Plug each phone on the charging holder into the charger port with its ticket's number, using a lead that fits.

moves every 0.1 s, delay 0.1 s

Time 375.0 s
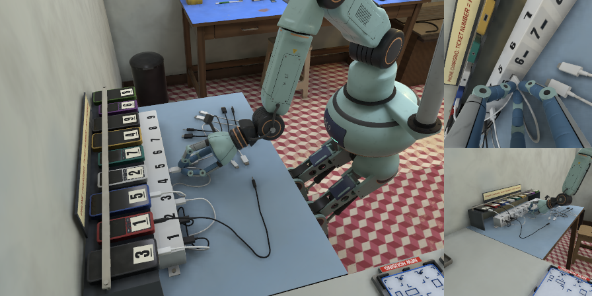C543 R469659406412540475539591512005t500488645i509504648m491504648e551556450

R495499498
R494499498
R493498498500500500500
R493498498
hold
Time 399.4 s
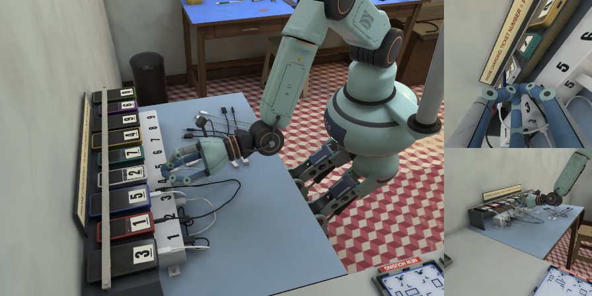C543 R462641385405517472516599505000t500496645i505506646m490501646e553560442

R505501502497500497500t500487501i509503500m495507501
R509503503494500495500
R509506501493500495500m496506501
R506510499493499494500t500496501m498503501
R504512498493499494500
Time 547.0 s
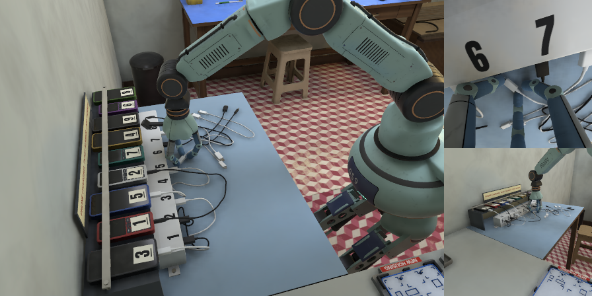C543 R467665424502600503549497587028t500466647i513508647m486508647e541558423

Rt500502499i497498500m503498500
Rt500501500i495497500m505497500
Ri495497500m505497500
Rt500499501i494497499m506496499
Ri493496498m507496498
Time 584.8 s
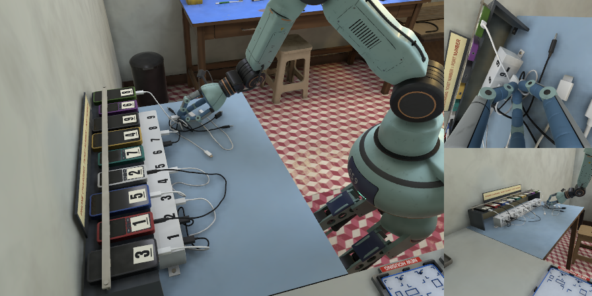C543 R462657464415546475544589514003t500491647i510503648m491503647e549553453

R500500500
hold
hold
R495501498t500495499
R491502496501500501500t500493498
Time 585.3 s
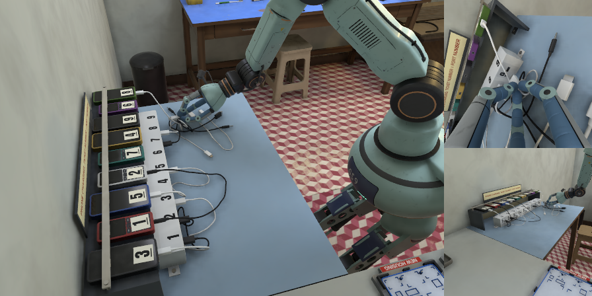C543 R462657464415546475544589513003t500492647i510503648m491503647e549553453

R489503495t500491498
R489502495501500501500t500497500
R489502495501500501500t500502501
R490502496501500501500t500504501
R493502497
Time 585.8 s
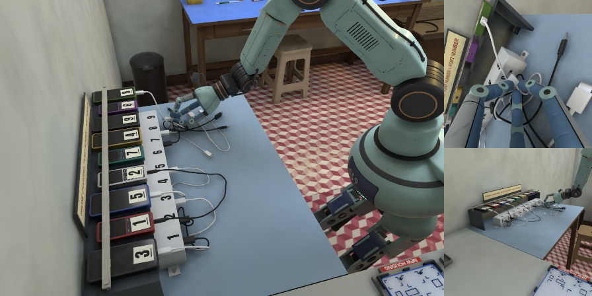C543 R456658461414545475542589515007t500485646i510503647m491503647e546555451

R497501499
hold
hold
hold
R499499498515500492500
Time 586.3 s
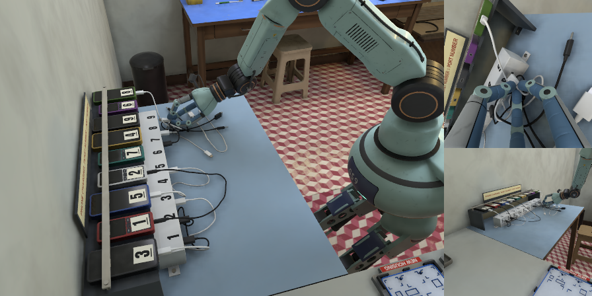C543 R455659460414544476542590515005t500487646i510503647m491503647e545556451

R498498497527500485500
R499497496520500488500
hold
hold
hold
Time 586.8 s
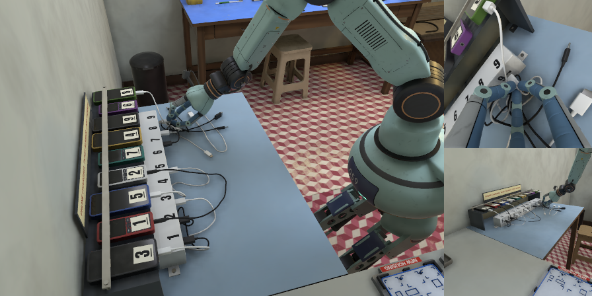C543 R454659460421561490554576537005t500487646i510503647m491503647e549550444

hold
hold
hold
R499501501502500500500
R499502500504500500500
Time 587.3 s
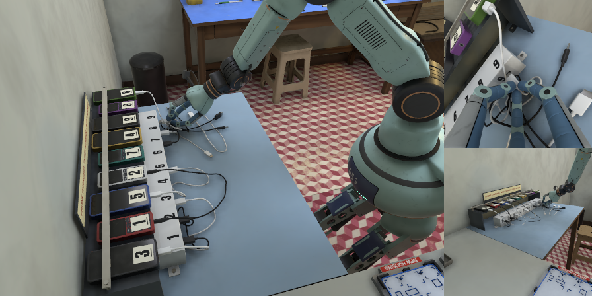C543 R454659460421561490554576537005t500487646i510503647m491503647e549550444

R498502500
R498501500
R498500500
R498500499
R498500499
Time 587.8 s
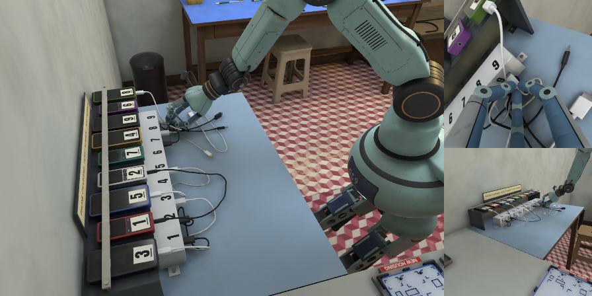C543 R453659460421561492554575539005t500487646i510503647m491503647e548550443

hold
hold
hold
hold
R498499499
R497499499
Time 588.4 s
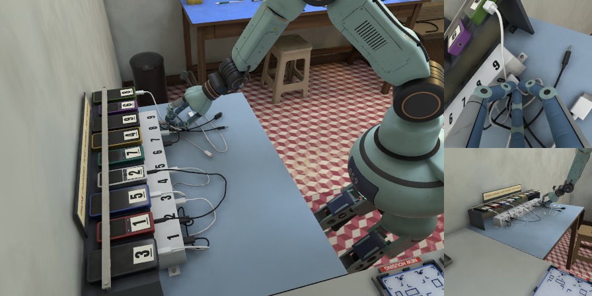C543 R453659460421561492554575539005t500487646i510503647m491503647e548550443

R497499498
R497499498
hold
Rt500501500
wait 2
Rt500497501i488495492m511495492
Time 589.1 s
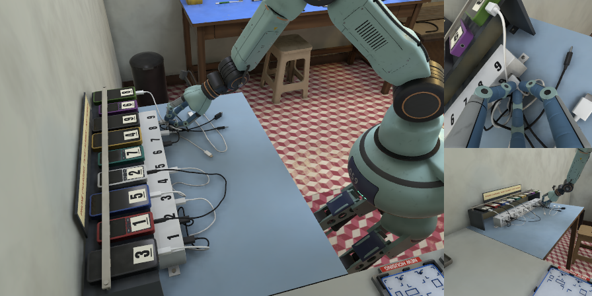C543 R452658459421561492554575539005t500488646i509505648m492504647e548550443

Rt500496500m512495491
Rm511496492
Rt500497499
Rt500499500i489496494
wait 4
R498501499
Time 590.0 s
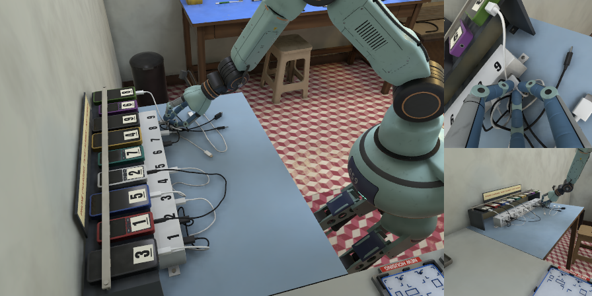C543 R452658459421561492554574539007t500484647i509503646m492502645e548550443

hold
R496500498
R495499498
R494499497
R494499497
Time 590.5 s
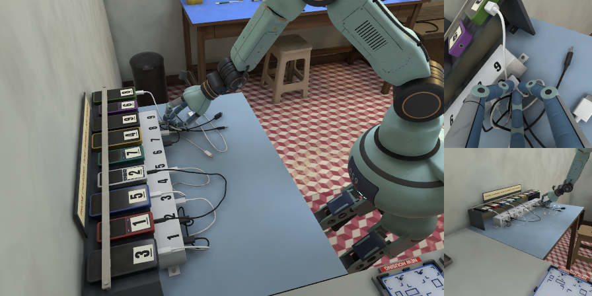C543 R452659459421561492554574539007t500484647i509504646m492503645e548550443

R494499497t500501500
hold
hold
R493500497
R491500497500499501500
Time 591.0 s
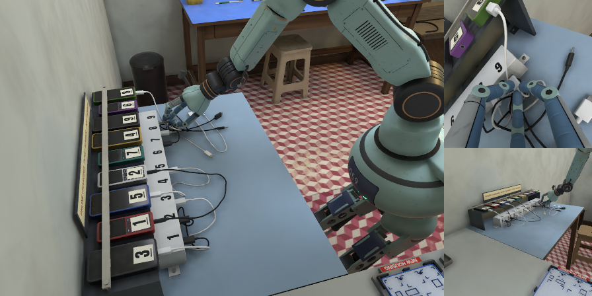C543 R452658459421561492554574539007t500485646i509505646m492504645e548550442

R490500496
R490500496
R492500496500500501500
hold
hold
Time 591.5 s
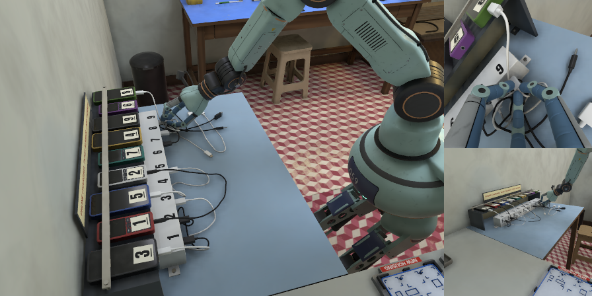C543 R450658459421561493554574540008t500485646i509507646m492505645e547551442

R494500498
R496501498
R497501499
R499501499
R500501500
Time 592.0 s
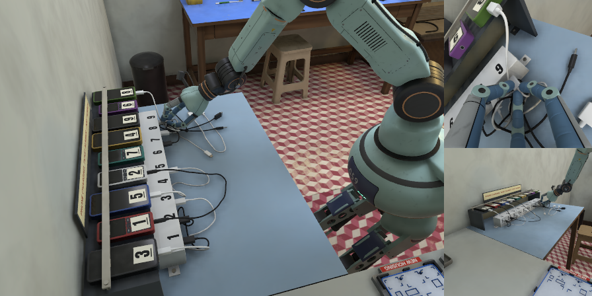C543 R450659459421561492554574540007t500485646i509506646m492504645e547551442

R501501500
R502501500
R502501501
hold
R502500500
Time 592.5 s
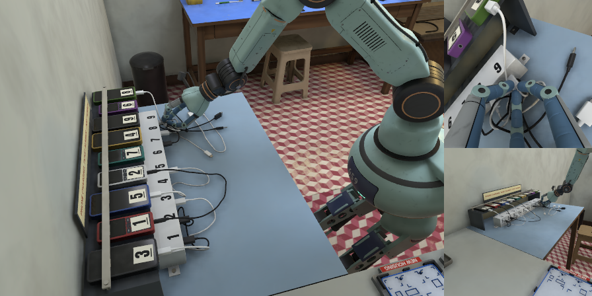C543 R451659459421561492553575540006t500484647i509502645m492501644e547551443

Rt500502500i489498495
Rt500503499m511499494
Rt500504498
Rt500504498
Rt500496500i506507501m491509503
Rt500493500i512511501m487512503
Rt500492500i513512501m486513503
Rt500497500i508505500m491506501
Ri502500500m494504501
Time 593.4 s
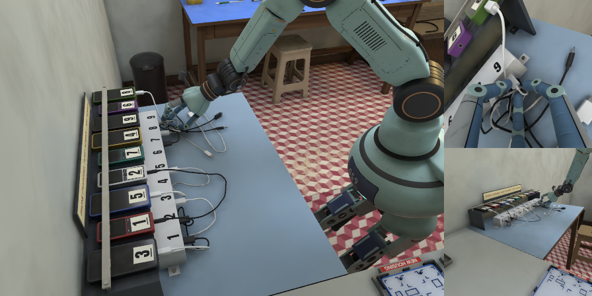C543 R451659459421560492553575540025t500479646i517511646m484510646e548551443

Ri499498500m496502501
R501500500i498498500
R502499500
R503498501
R505494501m497501501
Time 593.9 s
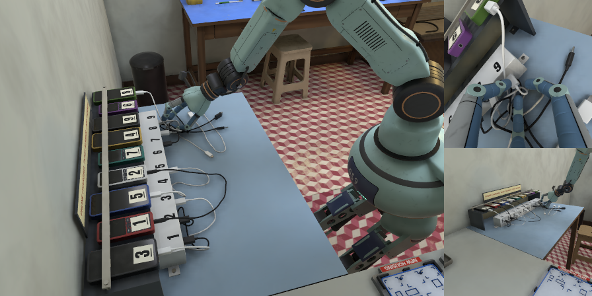C543 R452659459421561492553575540027t500479646i519511646m481512646e548551443

R507490502m498501501
R511483503m499500501
R514476504m502498500
R516472504m503498499
R516472504
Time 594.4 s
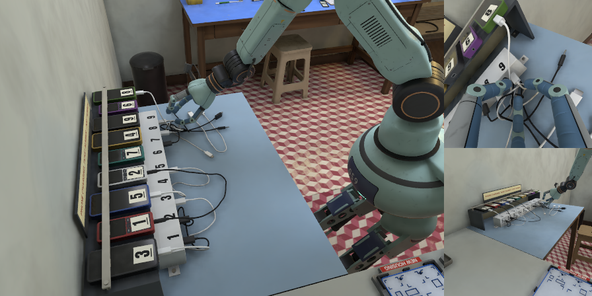C543 R457652461421560492553575540029t500479646i518510646m479512647e554545442

R515473505
R514477504
R508487502
R502496501
hold
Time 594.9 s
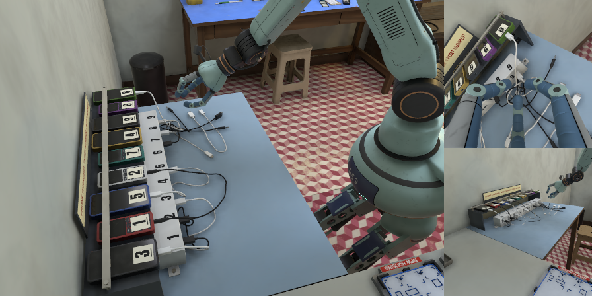C543 R464639463421561492553575540027t500479646i518510646m481511646e564536440

hold
R503498494504491499500t500493500i506503500m495503500
R506496488509482497500t500485500i513508500m488507500
R508495484513476495500
R508497482515473494500
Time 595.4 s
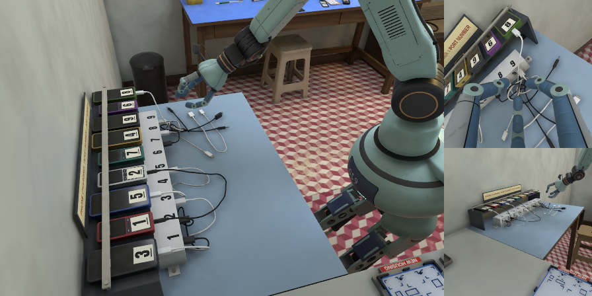C543 R465638460423563486549571551038t500472647i523513646m477513646e565535440

R508498481515472493500
R508500481516471493500
R508502481517471493500
R508504481517472493500
R508505482517472492500
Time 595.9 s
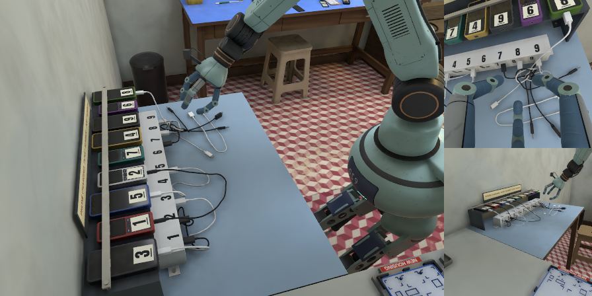C543 R471638450443577473519545587056t500464646i531518646m469518646e566534438

R508506482517472492500
R508508482517472491500
R507511482518473491500
R507514482518473492500
R507516482518474492500
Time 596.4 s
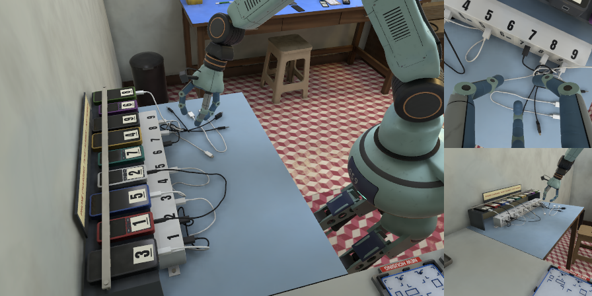C543 R476643440469592478474514596056t500464646i531518646m469518646e564535433

R507520482518473491500
R507525483517474490500
R506529485515477490500
R505529488512482491500
R503519494507489495500
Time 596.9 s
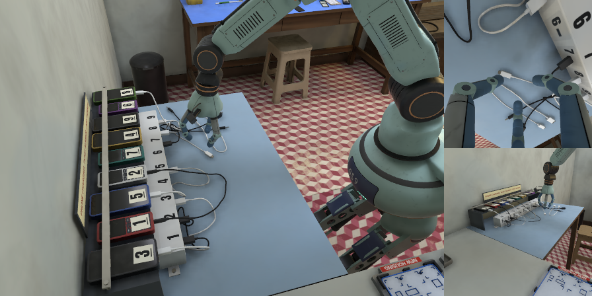C543 R480655432490600500433494574056t500464646i531518646m469518646e556541426

hold
R501500500
hold
Rt500502500i494496500m506497500
Ri496497501m504497501
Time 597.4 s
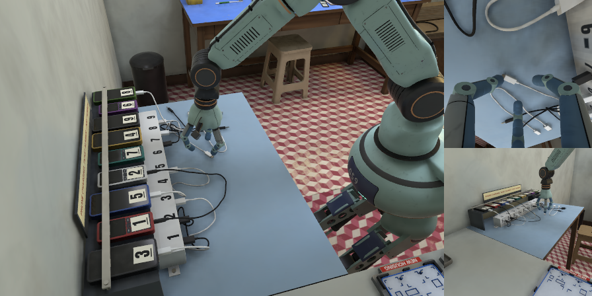C543 R481660431494600505426492567056t500464646i531518646m469518646e553544424

Ri496497501m504497501
Ri496497501m505497501
Ri495497501m505498501
Rm505498501
Ri495498501m505497500
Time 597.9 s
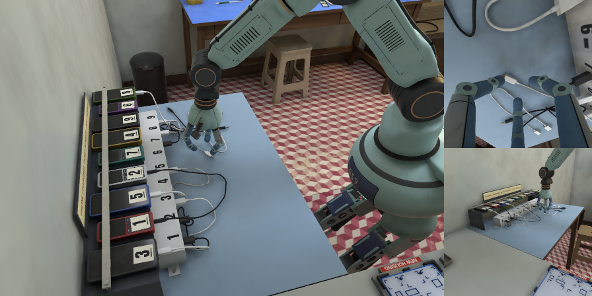C543 R481660431494600505426492567044t500466646i525514648m476514648e553544424

Ri494497500m506496500
Ri494497499m507496499
Ri493496499m507496499
Ri493496498m506496498
Ri495497499m504498499
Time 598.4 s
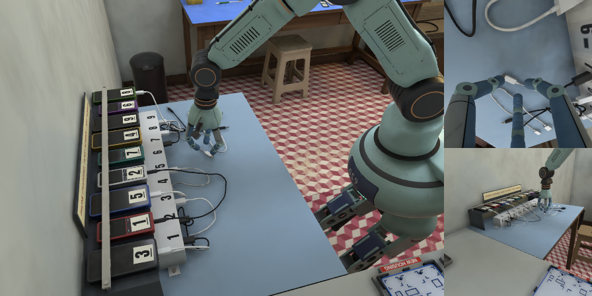C543 R481660431494600505426492567032t500466646i517510648m484509648e553544424

hold
R500501500
R501505500499501499500
R502508500498501498500
R501509500
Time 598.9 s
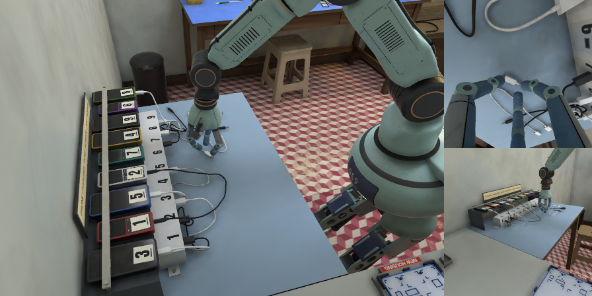C543 R481661430495600505426493567026t500466646i512507647m488507647e553544425

R500508500500500499500
R500506500
R501505500
hold
Rt500501500
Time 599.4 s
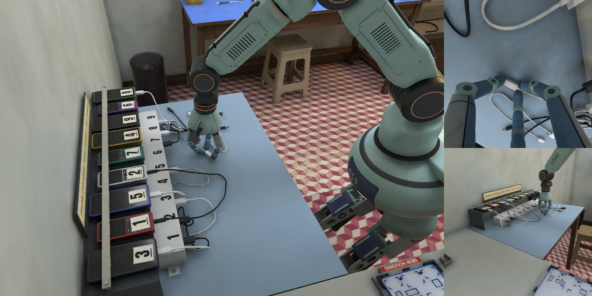C543 R482664430497600504427495568025t500466646i512507647m488507647e551546425

R500501500
Rt500502501
Ri494497499m506497499
hold
Rt500501500i494496499m506496499
Rt500500499i494496498m505496498
Ri493496497m507495497
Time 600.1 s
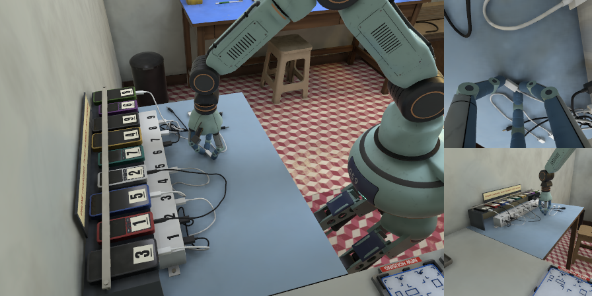C543 R482664430497600504427495568020t500467647i509505647m491505647e551546425

Rt500500498i492496496m508495496
Ri491496495m509496495
Ri489496494m511496494
Rt500504500i488497494m512497494
hold
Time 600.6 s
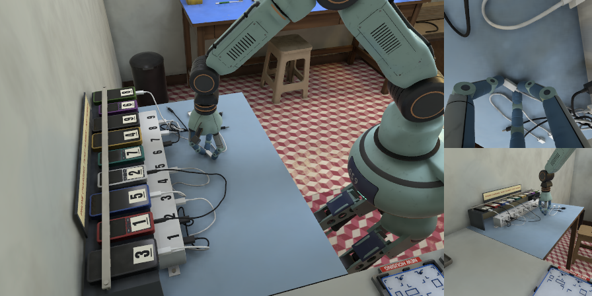C543 R482665430497600504427495568019t500465645i508503646m492503646e551546425

hold
Rt500501501i497500499m503500499
Rt500502501i495500498m505500498
R500501500499500499500t500502499i496499498m504499498
R498499501496500496500t500510497i487494493m513494493
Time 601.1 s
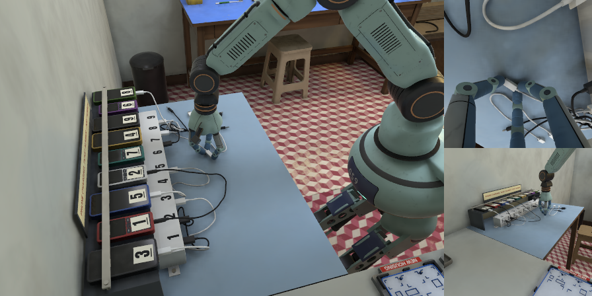C543 R482664430497600504427495568019t500466647i508504647m492504647e551546425

R497496503492500492500t500516494i480489486m520489486
R496494503489500489500t500517494i477488484m523488484
R496494503487500487500t500513496
R496495503487500486500
R497496503487500487500
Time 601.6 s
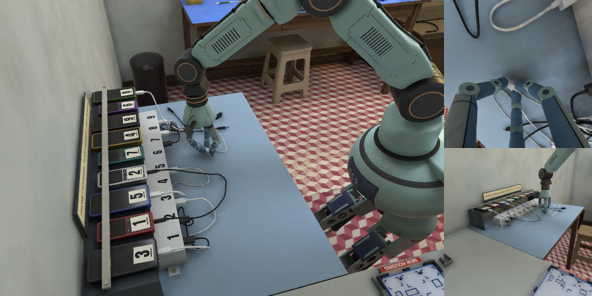C543 R481662431513599489427517567012t500472645i507500645m493500645e545553430

R497497503487500487500i477491485m522491485
R497498502487500486500t500514494m523491485
R497499502487501486500
R497500502487501487500
R498500502488500489500
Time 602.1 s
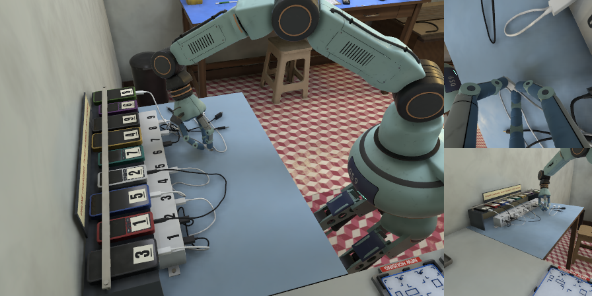C543 R480660432537587467437550559012t500472646i507500646m493500645e534569437

R499500502490500490500
R499500501494500494500
R500501500
hold
hold
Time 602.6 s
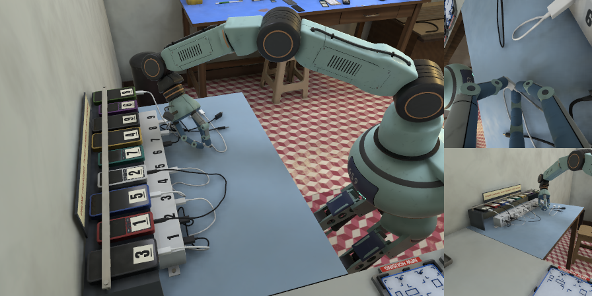C543 R480660432549575455445566551012t500472646i507500646m493500646e529583442

hold
Rt500507502
Rt500506502i485494492m515494492
hold
Rt500504500m515498492
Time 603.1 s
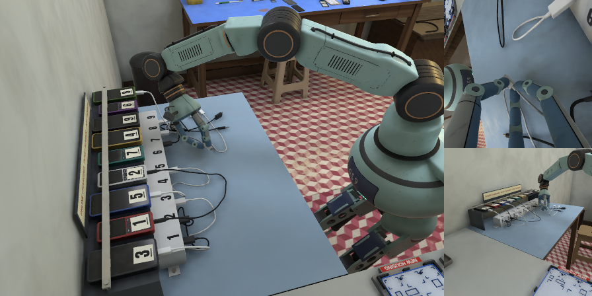C543 R480660432549575455445566551011t500474648i507498646m494497645e529583442

Rt500504500i484496491
hold
Rt500504501i484497491m516499492
hold
hold
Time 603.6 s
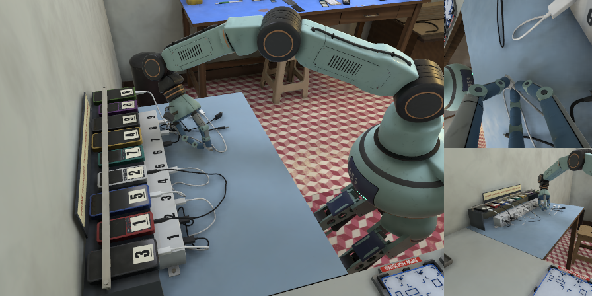C543 R480660432549575455445566551010t500476650i507499646m494498646e529583442

hold
hold
Rt500513497
hold
Rm513498493
Rt500507498i486495492m513496493
